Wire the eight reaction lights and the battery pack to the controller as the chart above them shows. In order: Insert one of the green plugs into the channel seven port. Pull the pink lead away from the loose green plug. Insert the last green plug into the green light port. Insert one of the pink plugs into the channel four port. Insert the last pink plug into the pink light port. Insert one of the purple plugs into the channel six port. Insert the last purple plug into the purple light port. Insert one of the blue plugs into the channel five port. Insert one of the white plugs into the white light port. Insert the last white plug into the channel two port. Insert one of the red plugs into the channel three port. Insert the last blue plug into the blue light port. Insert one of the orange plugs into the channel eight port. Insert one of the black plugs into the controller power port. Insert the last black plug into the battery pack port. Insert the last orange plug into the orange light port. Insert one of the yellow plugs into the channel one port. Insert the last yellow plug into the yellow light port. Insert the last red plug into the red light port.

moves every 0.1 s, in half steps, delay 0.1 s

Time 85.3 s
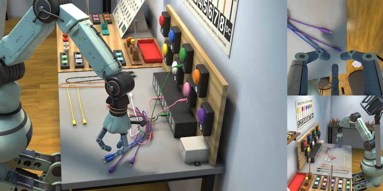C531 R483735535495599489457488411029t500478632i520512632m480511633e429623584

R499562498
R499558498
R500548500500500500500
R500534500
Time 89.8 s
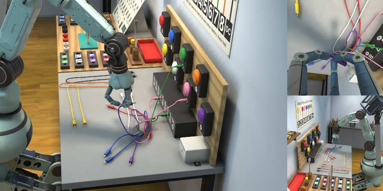C531 R488719593512599501598488514010t500477633i507501636m491502636e411608607

R515512561501434502500
R515514561500432500500
R514516559502434499500
R515516561503436501500
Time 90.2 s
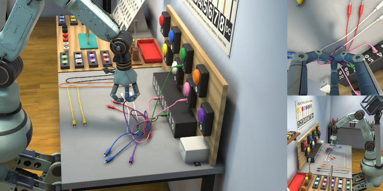C531 R491722607509599506579489560010t500477633i507501636m491502636e415610609

R515514561501442502500
R513514560500466500500
R511514556502488499500
R511510545
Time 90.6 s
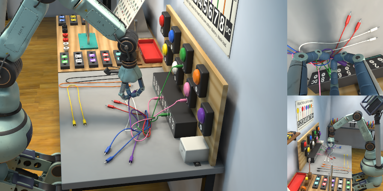C531 R494725620506599509555489583010t500477633i507501636m491502636e420613612

R511508532500504500500
R518514512500518500500
R528520494502536499500
R542528481501554497500
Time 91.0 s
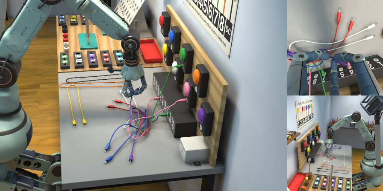C531 R497728625506599509562489578010t500477633i507501636m491501636e424616613

R551534478501564497500
R553540481500570500500
R552542484500568500500
R546538491499552498500
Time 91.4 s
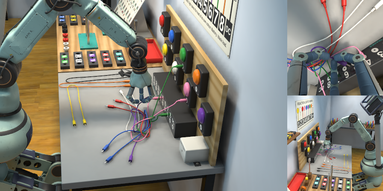C531 R508736621510599505591489540010t500477633i507501636m491502636e434623613

R535530497499532498500
R524522501499516498500
R515516500
hold
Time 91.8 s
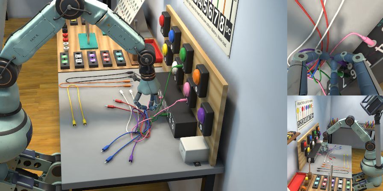C531 R515742620511599502597488520010t500477633i507501636m491502636e439628614

R502502499
hold
hold
hold
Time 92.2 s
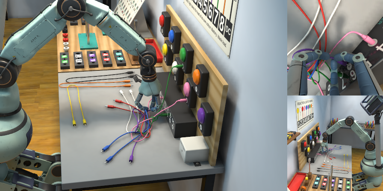C531 R516743620512599502597488520010t500477633i507501636m491502636e439628614

hold
hold
hold
R501502497
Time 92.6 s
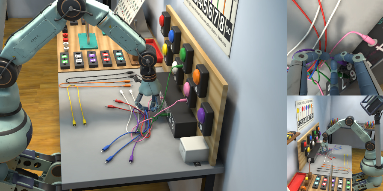C531 R516742620512599502597488520010t500477633i507501636m491502636e439628614

R502504495
R509508494
R511510496
R513510495
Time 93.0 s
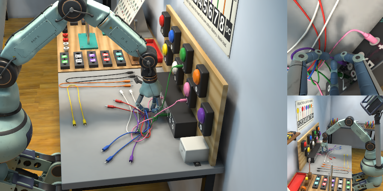C531 R517744619512599502597488520010t500477633i507501636m491501636e440630613

R513508495
R508500499
R506490504
R507486506502500493500
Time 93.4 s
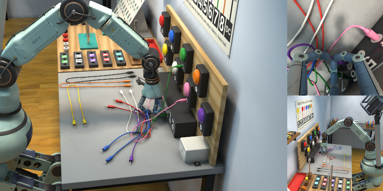C531 R519744618511599502597488520010t500476633i507500636m491500636e442631613

R509486507504500483500
R513488506506500472500
R519494505508500465500
R522496506508500460500
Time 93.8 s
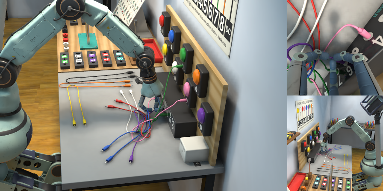C531 R521743620528596506594471519012t500475634i507498636m491497635e437627613

R526494505508500460500
R531494503504500473500
R533494502
R526498505
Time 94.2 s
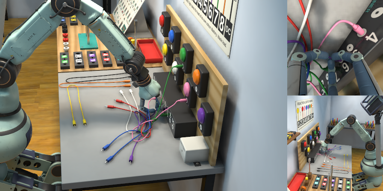C531 R524742620544589510587455518017t500473634i508493633m491492633e435625612

R523496504
hold
hold
hold
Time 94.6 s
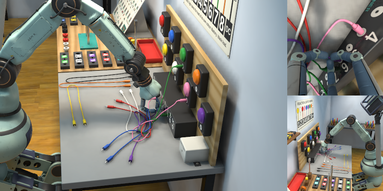C531 R524742620544589510587455518018t500472634i507491633m491491633e436625612

hold
hold
R506498500
R492500497
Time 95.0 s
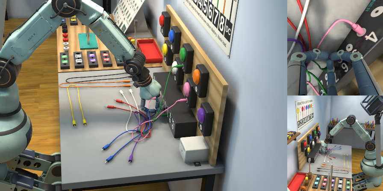C531 R524742620545589510587454518017t500473634i507493634m491492633e435625612

R486500497
R486500497
R490500497i488501494m513501493
Ri488499492m513499492
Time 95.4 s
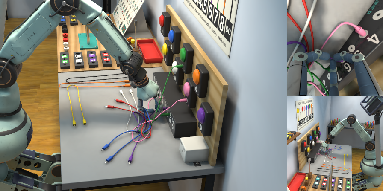C531 R522742620546589509587453518010t500477633i507500637m491500637e434623612

hold
hold
hold
hold
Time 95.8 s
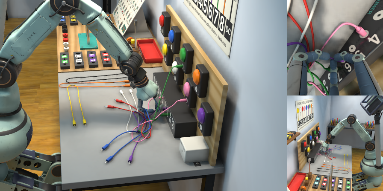C531 R521742619546589509587454518010t500477633i507501637m491500637e434623612

Rt500502500i514512495m487511495
R497498499i517514494m485514494
R498494501i517515493m484514493
R498492501t500500499i507505499m494506499
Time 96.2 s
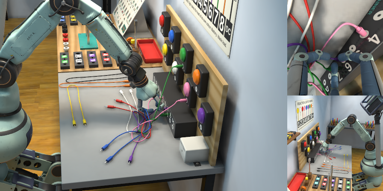C531 R521742619546589509587453518030t500478633i521513631m479511630e433623612

R495482498t500499500i500499502m500500502
R488468496i497497503m503498503
R472452494
R460442490500502500500
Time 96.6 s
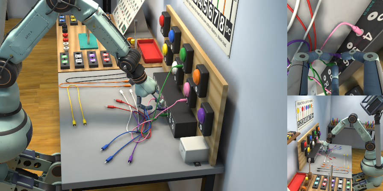C531 R518735619546588510587453518031t500477633i521512633m479512632e428618612

R465448475498510501500
R480460460500520504500
R486472448501538508500
R485478439500554511500
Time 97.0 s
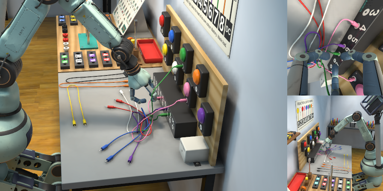C531 R512726611544590502590456504030t500477633i520512633m480512632e419612610

R482484432501562513500
R482490427503566512500
R484498427504566511500
R485500429504566511500
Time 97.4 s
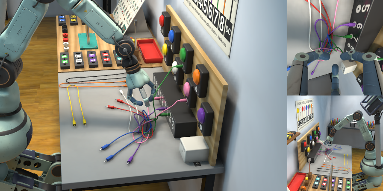C531 R508724595533593486585464462029t500477633i520512633m480511632e419612609

R483500429506564509500
R482502427507564508500
R482504426509566507500
R484504427509564507500
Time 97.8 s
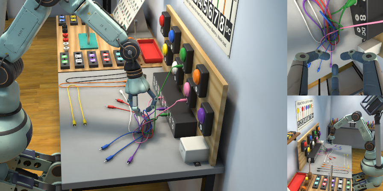C531 R504724579518596479559472424030t500477633i520512633m480511632e423615605

R484504427509564507500
R484502427510564505500
R482506427512564504500
R483508429511560502500
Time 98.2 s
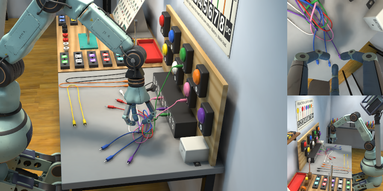C531 R500725564504598482517482403030t500477633i520512633m480511632e428618599

R485514435509554501500
R488520447506544500500
R491522465504526500500
R495520481
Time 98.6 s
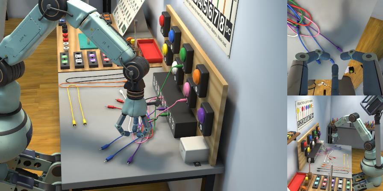C531 R497729552498599488485488402030t500477633i520512633m480511632e431622592

R497514493
hold
R500500500
hold
R500502500
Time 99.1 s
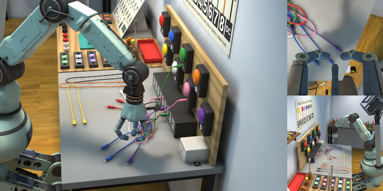C531 R497730551498599488485488402030t500477633i520512633m480511632e432623591

R501520497500502500500
R502542495500504500500
R503556492500504500500
R505562490499504498500
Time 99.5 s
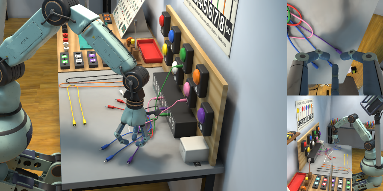C531 R498738550498599488483488402030t500477633i520512633m480511632e435627589

R503556492
R500548496
R500536500
R500526500
